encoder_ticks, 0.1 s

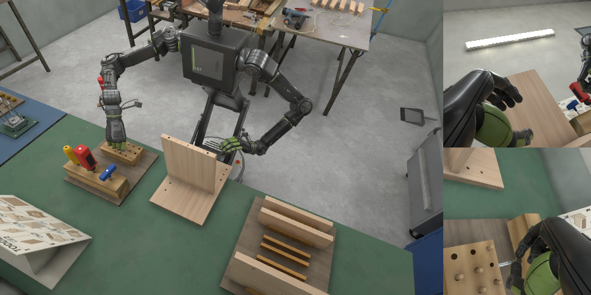R joints 64 46 -64 95 64 -60 -3, 566 -182 916, 13 -12 -98, 70 71 1, 0, tips 18 35 106, 19 56 107, 6 44 67, -10 42 60, -21 40 54. L joints -21 54 -27 104 29 59 7, 354 211 889, 77 -62 -16, -12 11 -99, 41, tips 15 -19 124, 21 -74 126, 4 -75 125, -12 -76 122, -28 -78 109. Torso joints 413. Base. Camera 1030 461 1778, -60 -23 -77, -41 91 6
2774,2566,1321,3133,2771,1362,2017,0,18,35,106,19,56,107,6,44,67,-10,42,60,-21,40,54,1809,2664,1739,3227,2378,2721,2123,41,15,-19,124,21,-74,126,4,-75,125,-12,-76,122,-28,-78,109,413,0,0,2048

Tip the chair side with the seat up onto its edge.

2774,2566,1321,3132,2771,1362,2017,0,18,37,105,19,54,106,6,44,67,-10,42,60,-21,40,54,1843,2568,1686,3070,2308,2874,2139,41,15,-18,125,21,-75,126,4,-75,125,-12,-76,122,-27,-78,109,413,0,0,2048
